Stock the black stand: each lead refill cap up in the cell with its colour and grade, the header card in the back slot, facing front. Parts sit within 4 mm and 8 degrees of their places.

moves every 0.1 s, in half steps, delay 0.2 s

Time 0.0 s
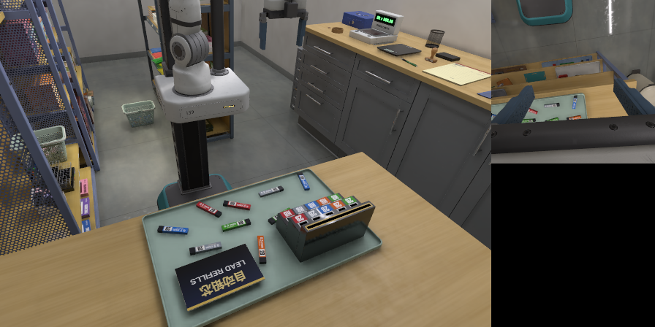C538 R528567480500600500593500536110e455485532

hold
B503500500
B512500500
B524500500
B534500500
B541500500
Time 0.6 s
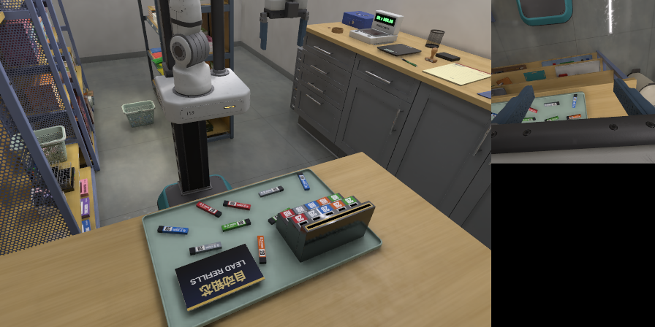C538 R530567474501600500593500536110e456485527

B545500501
B544500501
B539500501
B531500501
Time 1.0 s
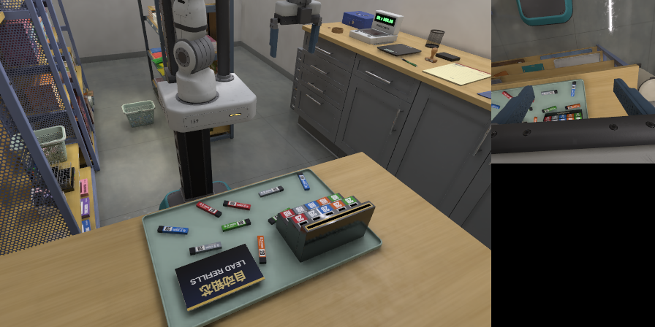C538 R536567458500600500593500536110e463485511

B520500501
B509500501
hold
hold
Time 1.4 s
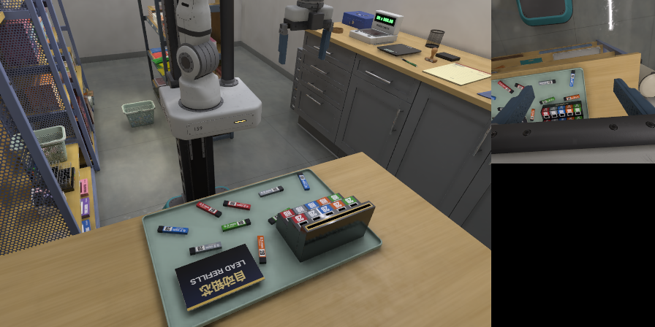C538 R539567450500600500593500536110e466485503

hold
R496510485502500500460 B500500500
R491522471506502503460
R484542444511502505460
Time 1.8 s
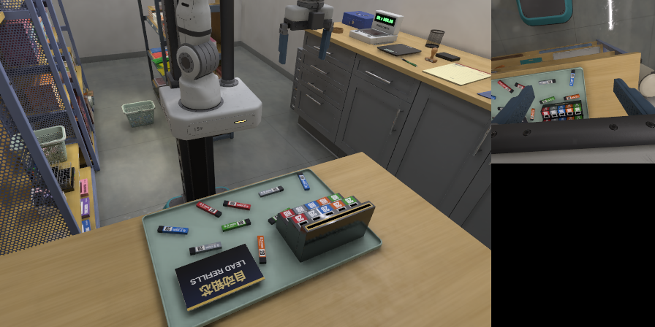C538 R539568449500600501593499536109e466485502

R479558419513502506460
R474570407515504506460
R470574402515506506460
R470576402513506506460
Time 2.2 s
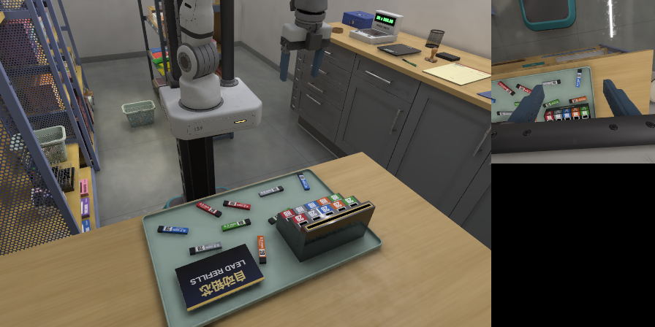C538 R535579435497599510594499534073e476487491

R472576402513508506464
R472574402511508505500
R473576400511508505500
R473576400510508503500
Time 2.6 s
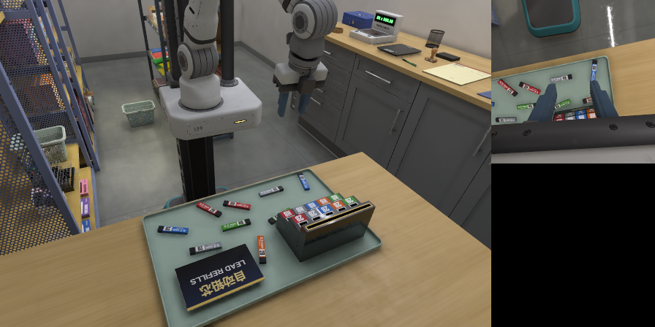C538 R529594415494598521596500529037e486494471

R475576401510510503500
R474574403510512503500
R474576403508512503500
R475576401506512503500
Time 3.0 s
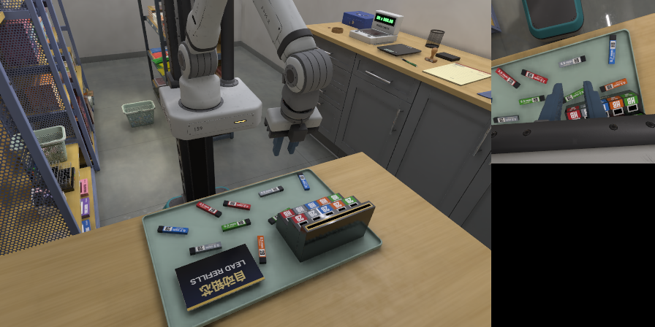C538 R522612392494595530598500521028e491507449

R475576401506512503500
R475576401506512501500
R476574405504514500500
R479566415502514500500
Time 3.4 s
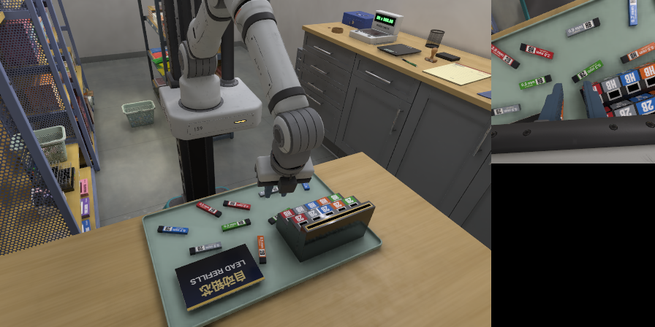C538 R517626373495594535599500513028e492527429

R484556428502512500500
R488540448502508500500
R493526469500504500500
R497510488
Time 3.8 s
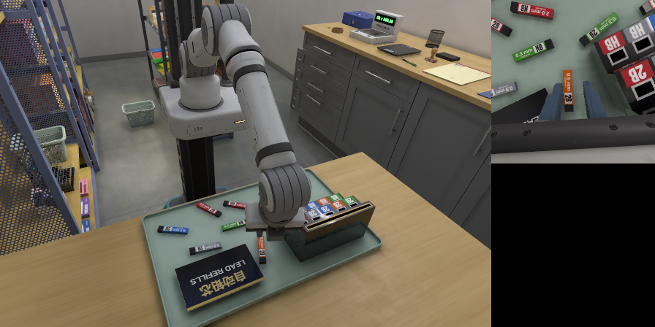C538 R513638358498592538600500505028e490546418

hold
hold
hold
hold
hold
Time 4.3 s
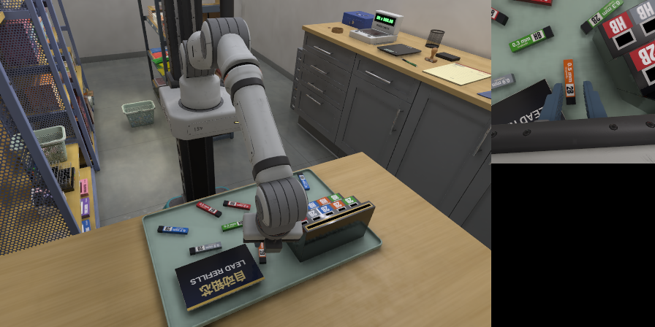C538 R513639357498593537600500505028e490548417

R502498500
hold
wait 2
R494504501500502500500
R490510501
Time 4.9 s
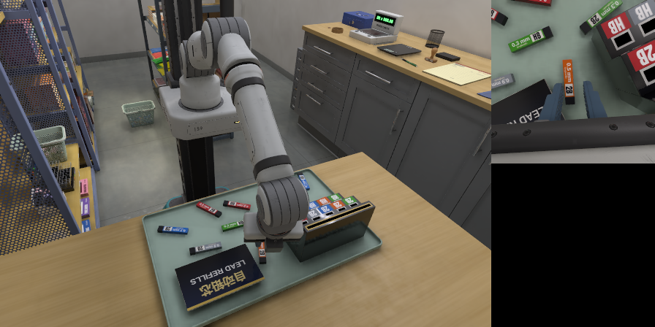C538 R513639357498593537600500504028e490548417

R490516501500502500500
R496522502
R500528502
R500528500
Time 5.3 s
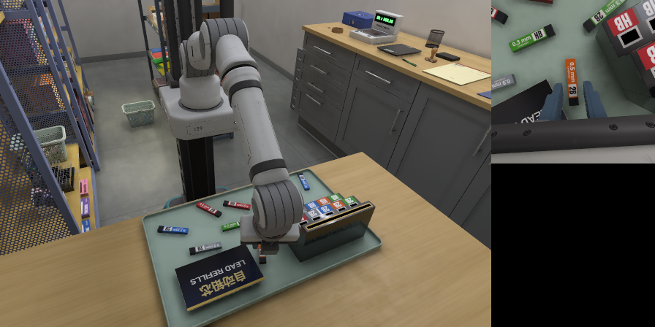C538 R512643357499593537600500503028e489549416

R500522500
R500514500
hold
R500502500500500500485
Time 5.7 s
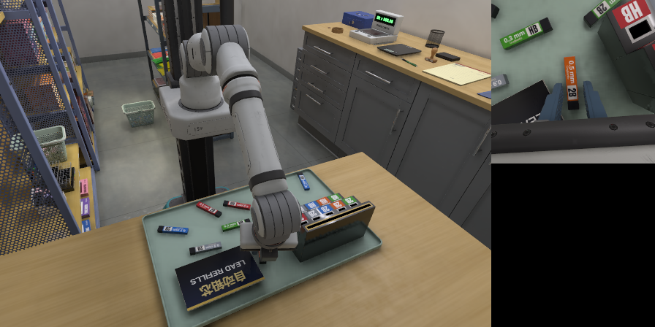C538 R512647357499593538600500503028e490551415

R500502500
hold
hold
hold
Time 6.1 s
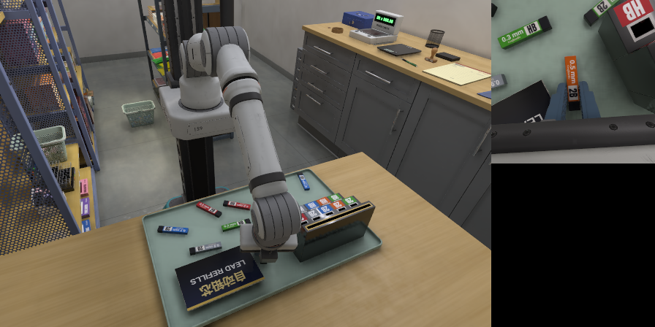C538 R512648357499593538600500503016e490552415

hold
R500500500500500500496
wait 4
R500502500
hold
hold
R500488500
R500470502498500500500
R508434503490498495500
R519406506481496486500
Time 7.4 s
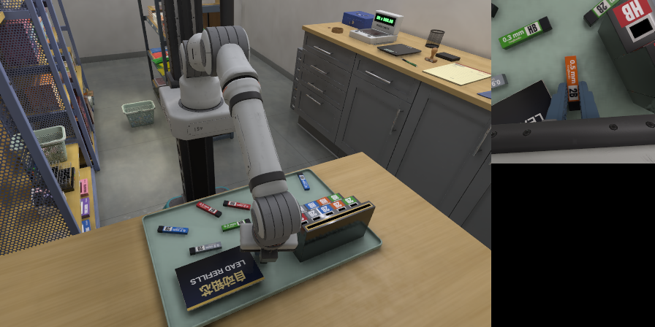C538 R512645357499593537600500503015e489550416

R537398510468492478500
R551410516459490471500
R560426521453490471500
R564438521451490470500
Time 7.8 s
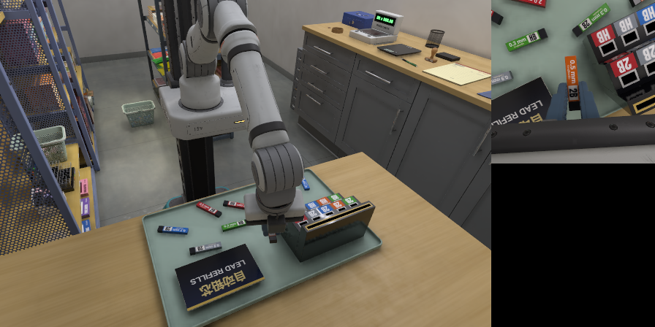C538 R520625359513598513598485511015e488527428

R566448521449490474500
R568456520446490478500
R568464522445492484500
R566470521445492488500
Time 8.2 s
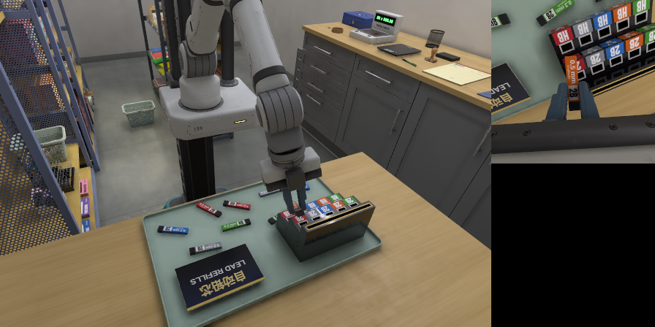C538 R532615363528594483594476524015e487509445

R564476521447494492500
R560482523448496496500
R558488522452498499500
R556494520454496499500
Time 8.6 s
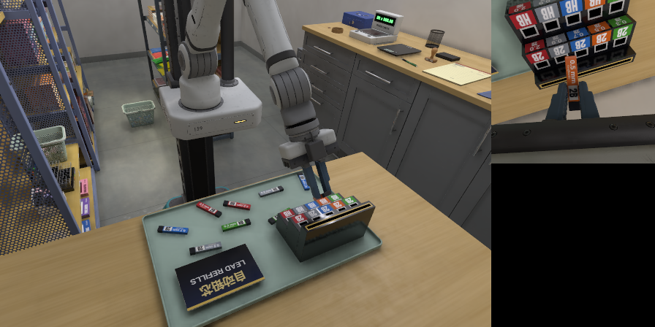C538 R545611367534580451592482536015e491502457

R554504520458498501500
R548514519461498504500
R533522514475498505500
R517526508487498505500
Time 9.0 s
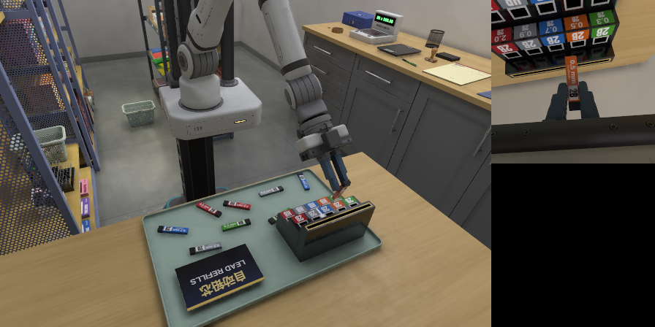C538 R556611372534562430591496541015e499504460

R506516501
hold
hold
hold
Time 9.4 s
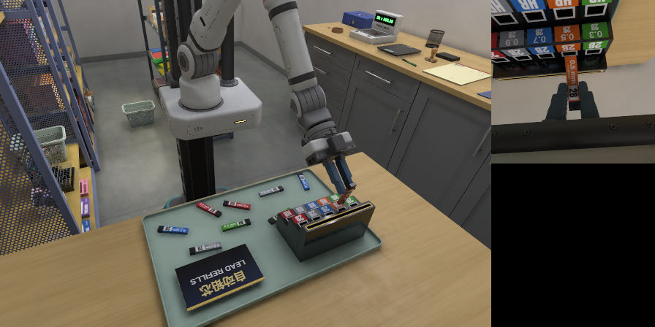C538 R559615373534559427591500542015e503506459

R500500500
hold
R501504494500500502500
R501506488
R504510486
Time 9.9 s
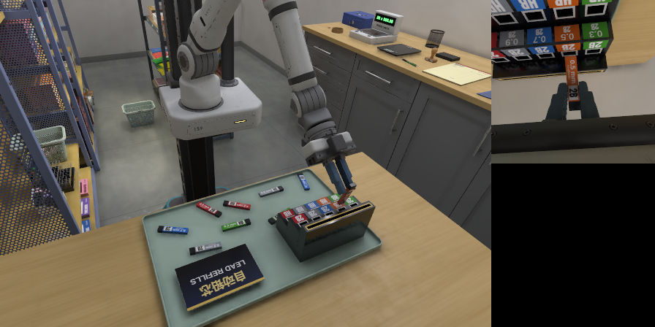C538 R559615373534559427591500542015e503506459

R503510490
R503510492
R503510494496500498500
R500516502485500492500
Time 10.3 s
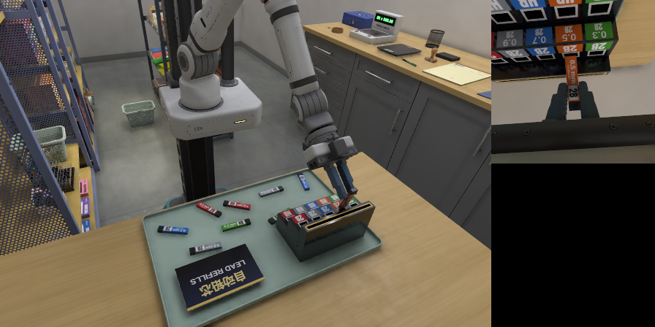C538 R559617370533559427591501542015e504508456

R497520512475500489500
R494526513471500487500
R495530511475500487500
R497528508485500492500
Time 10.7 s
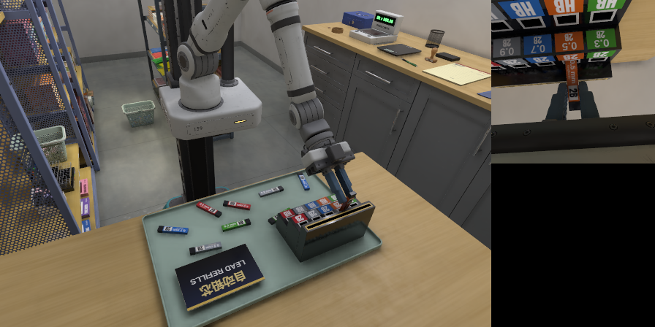C538 R559620371536548420591501541015e508513453

R500520504492500497500
R500510502
hold
hold
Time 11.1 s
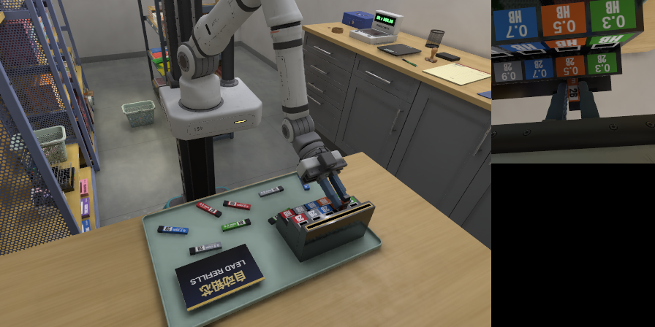C538 R558626372538538416591501541015e512518450

hold
R500498500500500500511
R500496500
hold
R498496502
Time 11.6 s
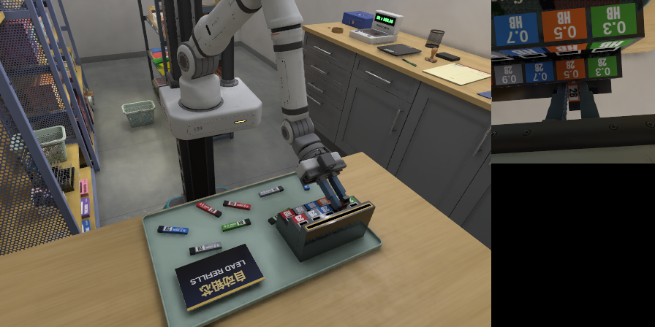C538 R558626372538538416591501541020e512518450

R495490510
R488482519502500498500
R465480526511506495500
R441484526523514490500
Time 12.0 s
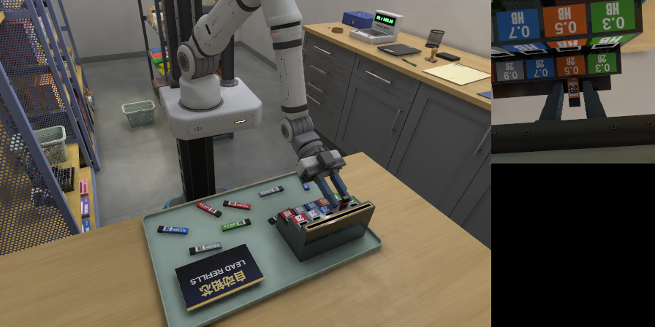C538 R557624374538538416591500541026e511516452

R422496514534524484500
R411508500542532481500
R408516494545538479500
R408516494543540477500
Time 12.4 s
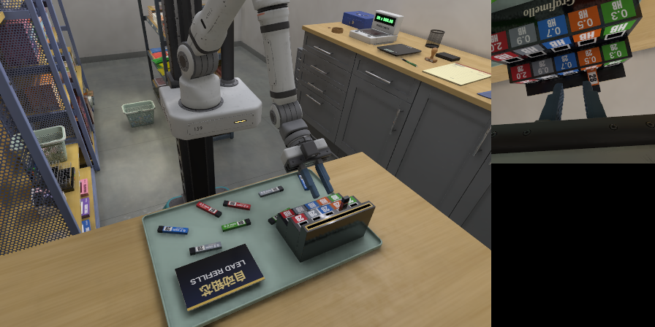C538 R543623377530553420595483525026e501508455

R410514494541542476500
R412514494539542476500
R414514495539542478500
R412516496539542478500
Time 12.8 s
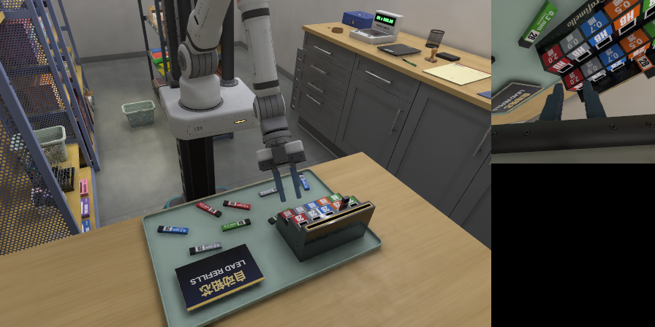C538 R524626376520570431593464489026e491503455

R410516494536538480500
R406516494536534484500
R404516494535530490500
R406516496535526490500
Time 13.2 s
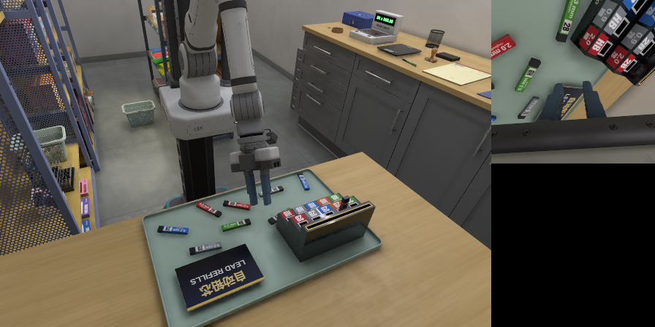C538 R506629375514584448579459455026e481502453

R408518496534526488500
R408518496534532484500
R414516495534538480500
R418516495533544477500
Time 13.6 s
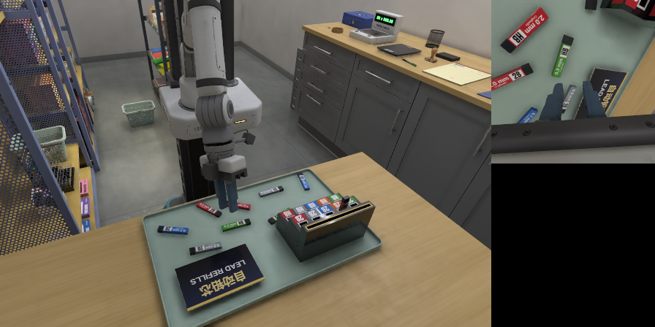C538 R487632374515593467564465431026e471503449

R424516496533548477500
R426514496533548477500
R426514496533548477500
R428514494531546477500
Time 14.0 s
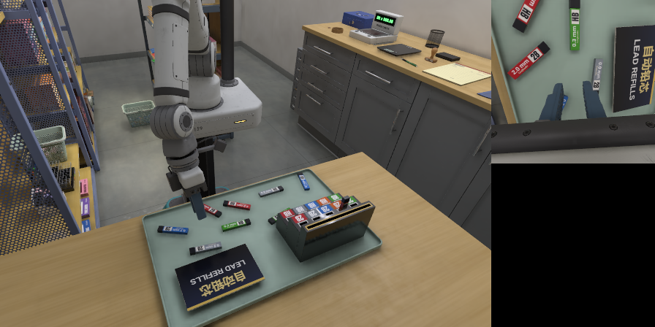C538 R470635373523596483532477408026e460507442

R434516495528542479500
R444516494526536483500
R460514498519524488500
R476512497511514493500
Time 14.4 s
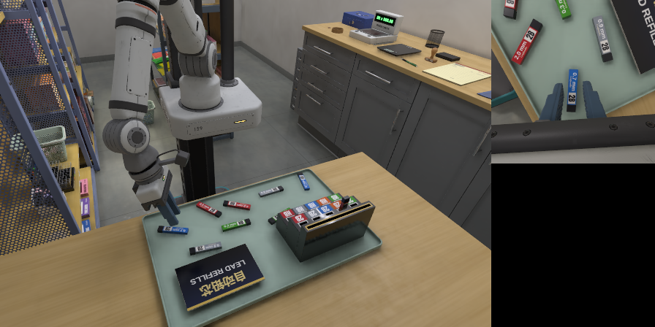C538 R457639372534594495500494400026e449514436

R490506499504508496500
R498502500
R500500500500500500500
hold
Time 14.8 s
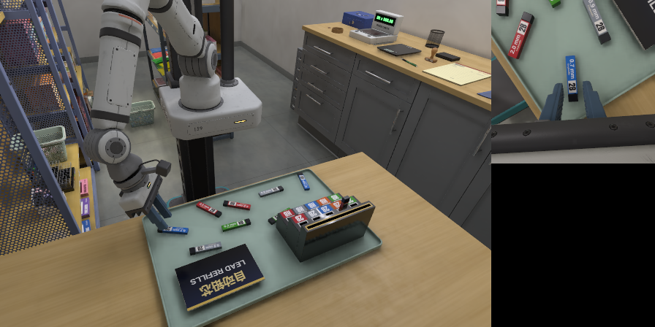C538 R454640372538593497492500400026e446516434

hold
R500510502
R502520504500502500500
R502530504
R500530502
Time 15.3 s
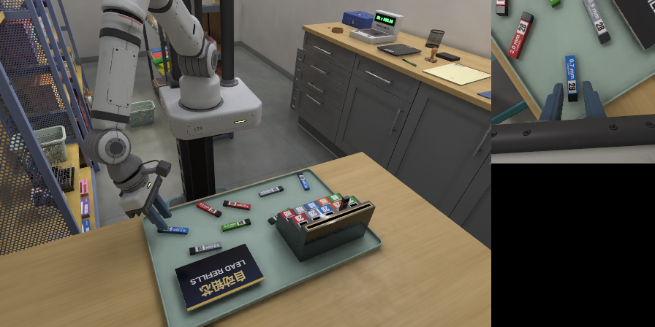C538 R454641372537593497493500400026e446517433

R500522502
R498512500
R500506500
R500504500500500500486
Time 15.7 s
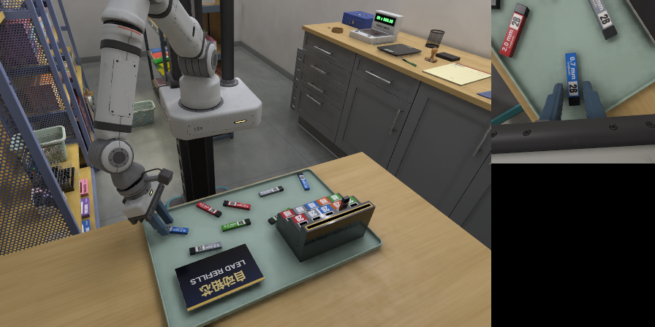C538 R454647372537593497492500400026e445520431

hold
R500502500
hold
hold
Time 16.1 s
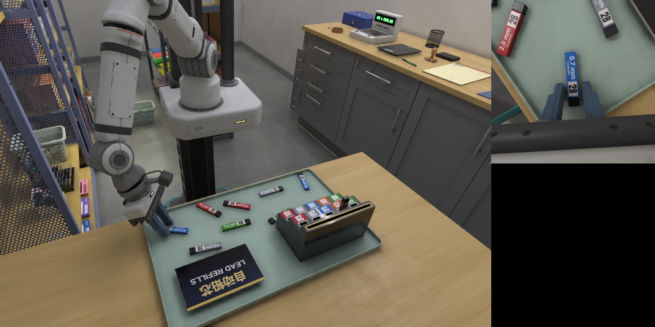C538 R454648372537593497492500400016e445520430

hold
hold
R500488500
R504474500498496502500
R522464500489482507500
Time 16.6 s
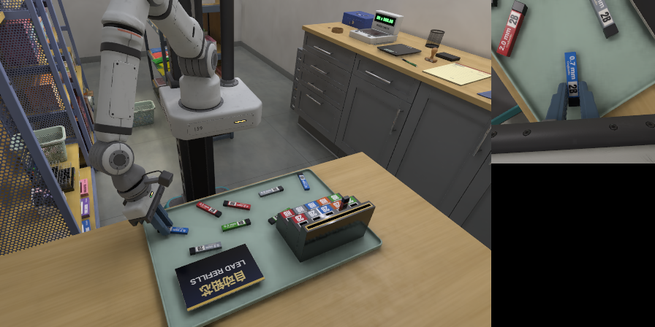C538 R454647372537593497492500400015e445520431

R544462499481466512500
R561466499474456515500
R563468499470450517500
R563470499470448519500
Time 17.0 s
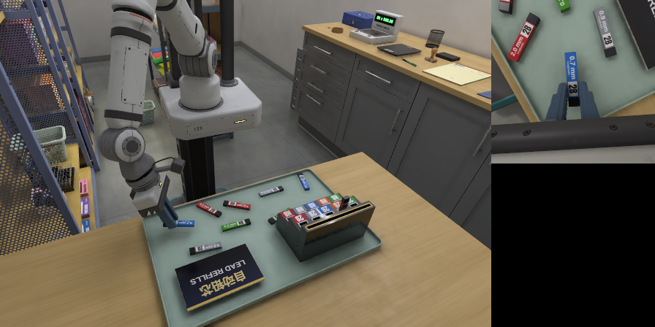C538 R461640372531595493513488401015e452513436

R565472497470448519500
R567474495472450517500
R567474497472450517500
R567472497472450519500
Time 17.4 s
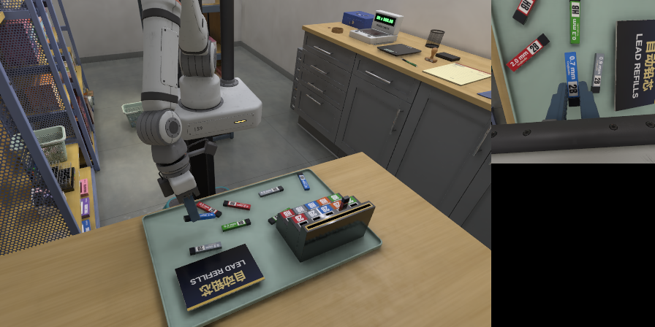C538 R475634371523596482549473417015e462507442

R569472497470450519500
R571472496470450519500
R571472496470452517500
R577470496470454517500
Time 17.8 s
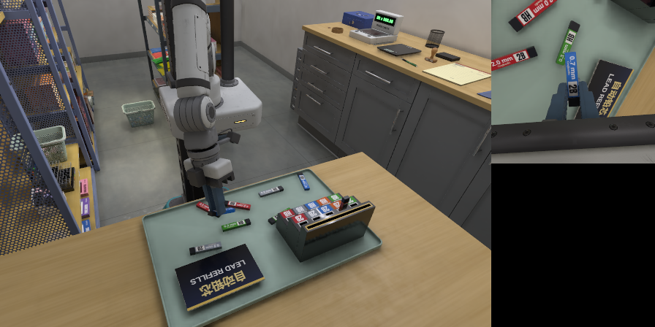C538 R489628371518594470579468447015e470503449

R583468495468458517500
R591468496468466513500
R595468496467474508500
R597466495467478504500
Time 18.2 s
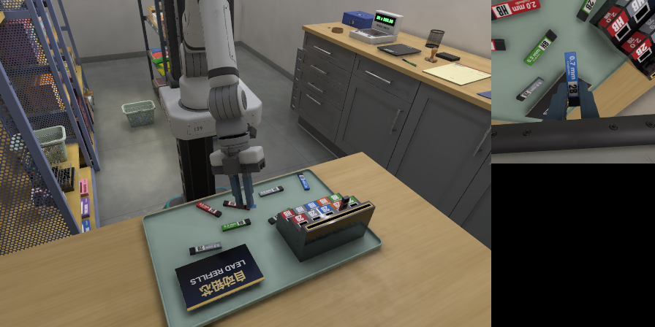C538 R506622370518587455593470480015e478500454

R597466497470480503500
R599468495467476506500
R599470497465472510500
R597476497464466516500
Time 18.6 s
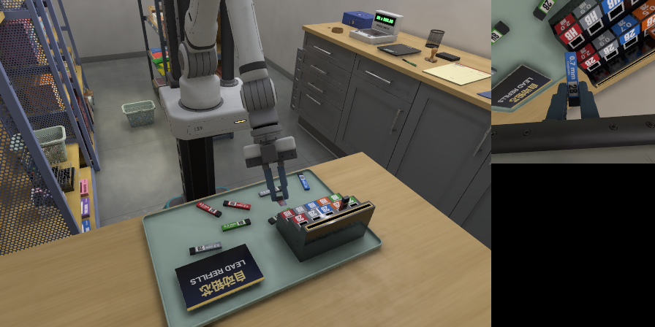C538 R526616368523576439596472502015e486500458

R591480498464462520500
R581490499468464521500
R566500499472470519500
R544510499482480516500
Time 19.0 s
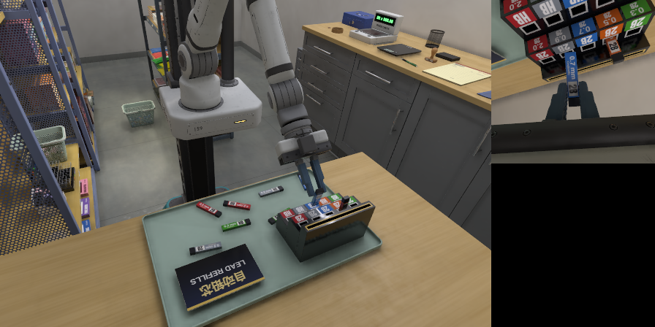C538 R544612368531563429594490531015e494503458

R524516501491488511500
R510510501
hold
R500500500
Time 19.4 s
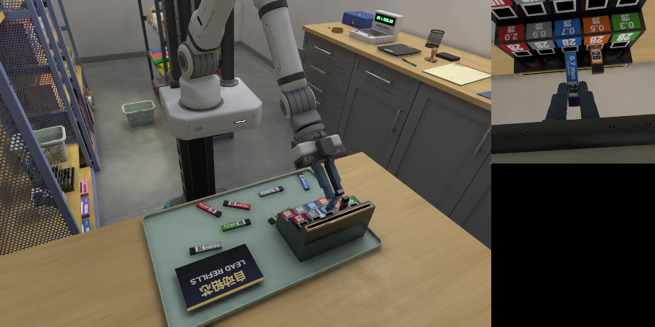C538 R551614368533559426591501541015e499506457

hold
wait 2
R500502496
R501506490498500500500
R503512488
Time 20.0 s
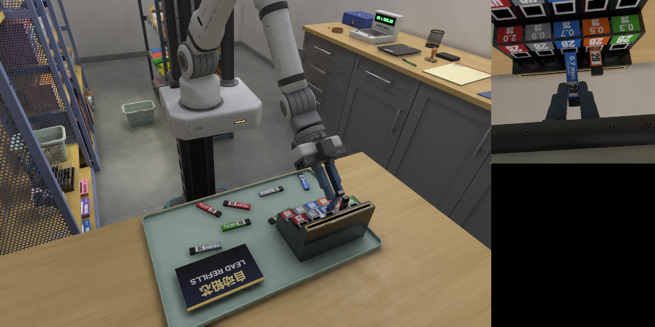C538 R551615367533559426591501541015e499506456

R503514490496500498500
R498516500485500492500
R493518511475498487500
R494524515473498487500
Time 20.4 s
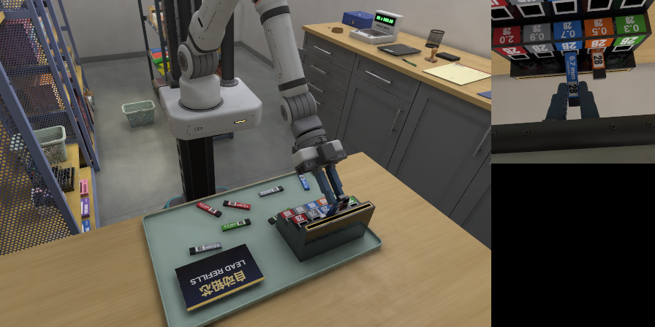C538 R551617366534555424591501541016e501509453

R496530514477500489500
R497528508485500492500
R498522504490500495500
R498510502
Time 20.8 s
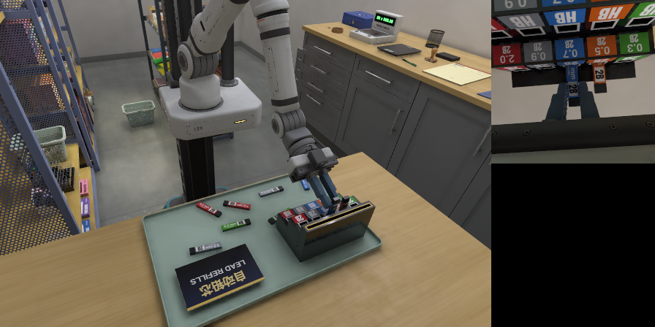C538 R550623368538539416591501542015e506515448

hold
hold
hold
hold
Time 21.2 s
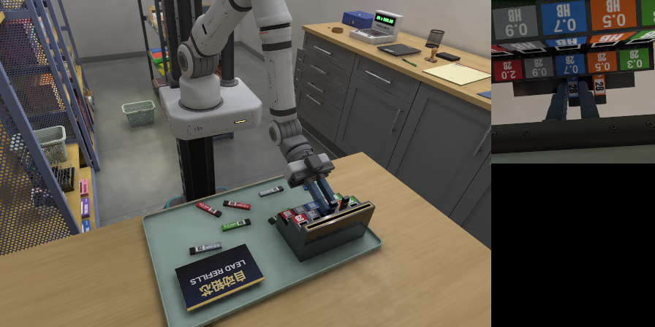C538 R550624368538537415591500542015e507517447

hold
R500498500500500500511
hold
R500496500
R498494502
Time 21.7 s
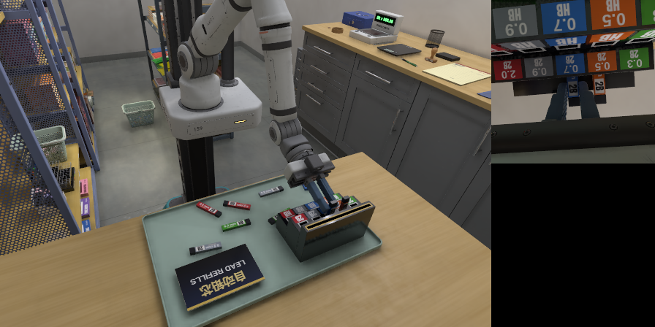C538 R550624368538537416591500542025e507517447

R495490510
R488484519502500500500
R471482523510506497500
R454486519523514490500
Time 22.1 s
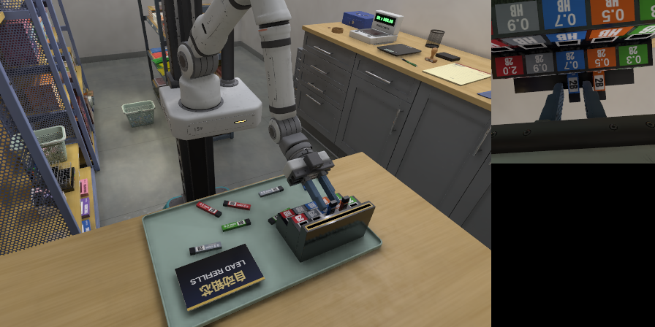C538 R548622371538538416591500541026e505514449

R439498505536524486500
R432510493542530482500
R429516484545534479500
R429518484545536479500
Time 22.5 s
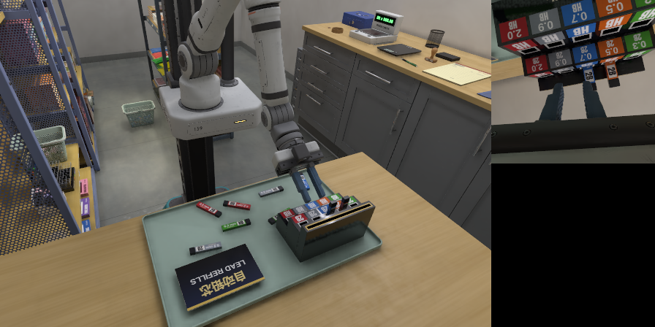C538 R538622372530552420595484526026e498507453

R429516484545536479500
R431516484544536481500
R429518484544534483500
R429518484542532486500
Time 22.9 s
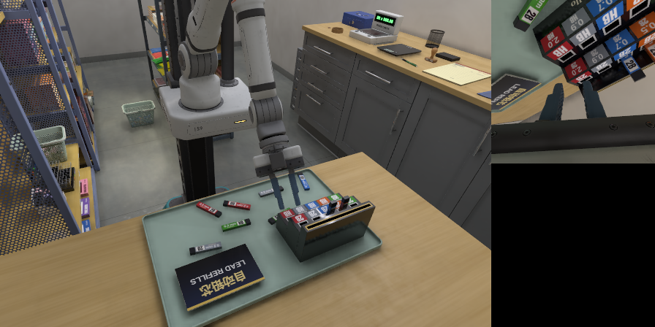C538 R523625369522572434594466493026e489504452

R430518482541526490500
R427520484541520494500
R425520484541522492500
R427520486542528488500
